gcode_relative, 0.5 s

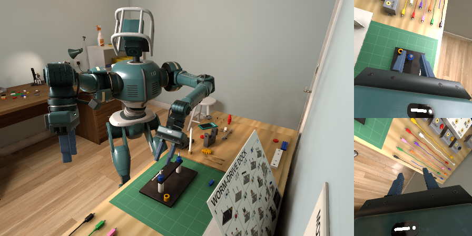R 638 -406 294, 26 -7 -96, 93 -25 27, 50. L 602 -112 154, 32 -54 -78, -86 -52 1, 36. Base. Camera 1201 -393 637, -79 45 -42, 48 88 3

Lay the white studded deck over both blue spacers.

M100 (base) -12.2 10.3 -4.5
